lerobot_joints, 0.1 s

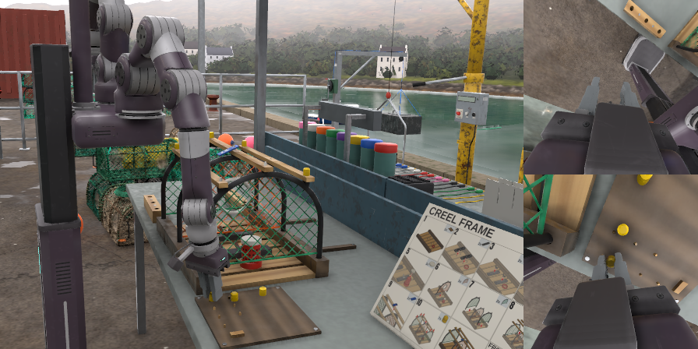R joints 79 55 68 49 46 18 -157, 162 -467 39, 20 13 -97, 54 -84 0, 17. L joints 95 -11 30 112 0 49 -80, 36 468 470, 0 1 -100, 25 -97 -1, 40. Torso joints 885. Base. Camera -241 -1592 591, 41 88 -21, 91 -42 2
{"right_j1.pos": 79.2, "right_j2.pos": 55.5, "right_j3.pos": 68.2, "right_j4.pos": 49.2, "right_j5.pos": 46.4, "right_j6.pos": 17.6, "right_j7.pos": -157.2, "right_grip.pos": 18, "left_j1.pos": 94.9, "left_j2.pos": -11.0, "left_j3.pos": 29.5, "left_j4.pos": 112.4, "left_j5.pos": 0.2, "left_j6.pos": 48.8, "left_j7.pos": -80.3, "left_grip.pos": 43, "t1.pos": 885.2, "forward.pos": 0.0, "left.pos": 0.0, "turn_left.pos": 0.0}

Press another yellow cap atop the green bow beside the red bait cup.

{"right_j1.pos": 79.1, "right_j2.pos": 45.0, "right_j3.pos": 70.3, "right_j4.pos": 57.0, "right_j5.pos": 44.7, "right_j6.pos": 18.2, "right_j7.pos": -155.3, "right_grip.pos": 0, "left_j1.pos": 94.9, "left_j2.pos": -11.0, "left_j3.pos": 29.5, "left_j4.pos": 112.3, "left_j5.pos": 0.2, "left_j6.pos": 48.8, "left_j7.pos": -80.3, "left_grip.pos": 43, "t1.pos": 885.3, "forward.pos": 0.1, "left.pos": -0.3, "turn_left.pos": 0.0}
